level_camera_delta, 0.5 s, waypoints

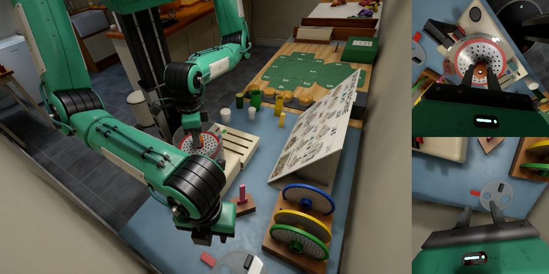R -48 456 158, 0 100 1, 98 0 -18, 44. L -82 421 432, 0 100 0, -5 0 100, 31. Base. Camera 628, -9 69 72, 99 13 0

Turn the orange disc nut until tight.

R500500500 L502500499500627500495 B500500500
